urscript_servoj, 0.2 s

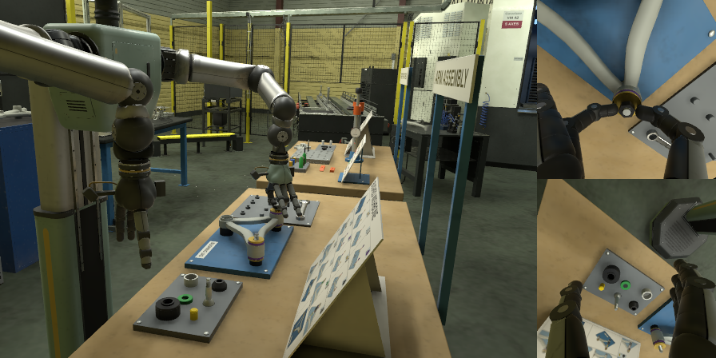R joints 116 74 -131 127 -73 -4 5, 374 -371 149, -1 0 -100, -71 71 1, 126, tips 0 -75 145, 23 74 147, 0 74 147, -23 74 147. L joints 83 36 -103 98 -73 -7 103, 512 179 79, 0 -2 -100, -68 74 -2, 22, tips 0 21 129, 23 -103 129, 0 -18 131, -23 -103 129. Torso joints 855. Base. Camera 857 -1073 499, -28 93 -24, 96 29 3
servoj([2.0272, 1.2937, -2.2945, 2.2223, -1.2730, -0.0674, 0.0888]) # right
rq_move(0) # right
set_thumb([0.000, -0.075, 0.145]) # right
set_index([0.023, 0.074, 0.147]) # right
set_middle([0.000, 0.074, 0.147]) # right
set_ring([-0.023, 0.074, 0.147]) # right
servoj([1.4573, 0.6325, -1.7948, 1.7027, -1.2694, -0.1243, 1.8007]) # left
rq_move(211) # left
set_thumb([0.000, 0.021, 0.129]) # left
set_index([0.023, -0.103, 0.129]) # left
set_middle([0.000, -0.018, 0.131]) # left
set_ring([-0.023, -0.103, 0.129]) # left
set_torso([0.855])
set_base([0.000, 0.000, 0.0000])

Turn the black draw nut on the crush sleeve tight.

servoj([2.0233, 1.2926, -2.2963, 2.2201, -1.2688, -0.0702, 0.0872]) # right
servoj([1.4566, 0.6330, -1.7985, 1.7023, -1.2627, -0.1273, 2.2791]) # left
rq_move(248) # left
set_thumb([0.000, 0.017, 0.129]) # left
set_index([0.023, -0.102, 0.130]) # left
set_middle([0.000, -0.015, 0.131]) # left
set_ring([-0.023, -0.102, 0.130]) # left
set_torso([0.857])
set_base([0.000, 0.000, 0.0003])
